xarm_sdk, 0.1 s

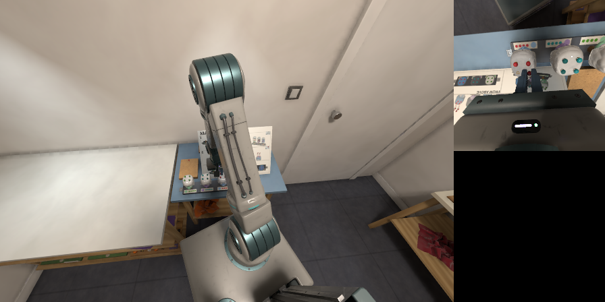R 410 -50 125, 3 -7 -100, 35 93 -6, 7. Camera -7 116 816, 59 -29 -75, -44 -90 0
arm.set_servo_cartesian([409.7, -50.5, 124.7, -176.8, 3.3, 159.5])
arm.set_gripper_position(57)

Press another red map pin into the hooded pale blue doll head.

arm.set_servo_cartesian([409.2, -51.3, 123.6, -176.7, 3.3, 159.4])
arm.set_gripper_position(173)
